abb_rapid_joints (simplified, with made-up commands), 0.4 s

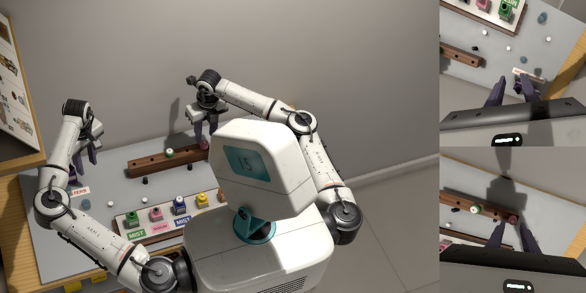R joints 89 9 -87 52 -92 92 34, 591 -80 121, -1 0 -100, 16 -99 0, 41. L joints 99 42 -98 70 -83 90 -122, 568 311 159, 0 0 -100, -50 87 0, 41. Torso joints 352. Base. Camera -544 404 1728, 54 -26 -80, -35 -94 7
T_ROB_R: MoveAbsJ [89.0,8.8,-86.9,51.6,-92.4,92.2,33.5], v10, fine, tool0;
T_ROB_R: g_MoveTo 40.8;
T_ROB_L: MoveAbsJ [99.3,41.6,-98.2,69.6,-82.9,90.4,-122.5], v10, fine, tool0;
T_ROB_L: g_MoveTo 40.8;
Set_torso [351.5];
Set_base [0.0,0.0,0.0];

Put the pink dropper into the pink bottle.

T_ROB_R: MoveAbsJ [88.7,8.7,-87.2,51.5,-92.8,91.5,32.8], v20, fine, tool0;
Set_base [0.1,0.2,0.0];
